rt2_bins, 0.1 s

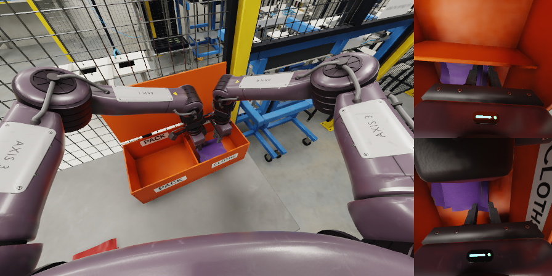R 565 -100 41, -2 9 -100, 94 34 1, 24. L 531 -6 40, 4 -8 -100, 94 34 1, 23. Base. Head -6 53. Camera 132 -8 625, 60 -6 -80, -10 -100 0

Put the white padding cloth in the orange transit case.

0 128 128 133 129 127 128 194 128 128 133 129 128 128 201 128 128 128 128 128
